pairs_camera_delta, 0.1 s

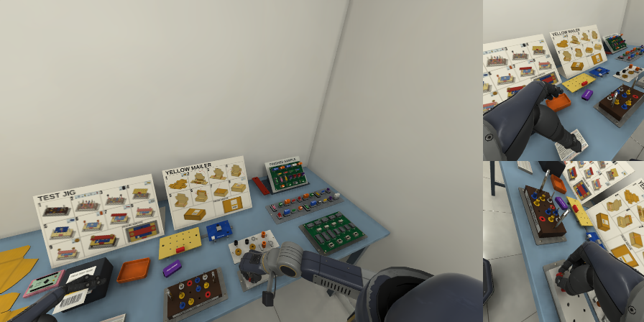R 30 429 591, 0 85 52, -89 -24 39, 0, tips 15 35 124, 16 55 126, 7 44 72, -10 40 64, -21 39 58. L -416 397 435, 53 60 60, 6 68 -73, 96, tips 15 12 123, 21 -106 124, 4 -106 125, -13 -107 122, -28 -104 102. Base. Camera 714, 0 -85 -53

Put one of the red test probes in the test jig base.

R: position x=+0 y=+0 z=+0 thumb thumb_x=+1 thumb_y=+7 thumb_z=-2 index index_x=+1 index_y=-7 index_z=-3 middle middle_x=+0 middle_y=+0 middle_z=-3 ring ring_x=+0 ring_y=+0 ring_z=-3 little little_x=+1 little_y=+0 little_z=-2 | L: position x=+0 y=+0 z=+0 | base forward=+0 left=+0 turn_left=+0.0
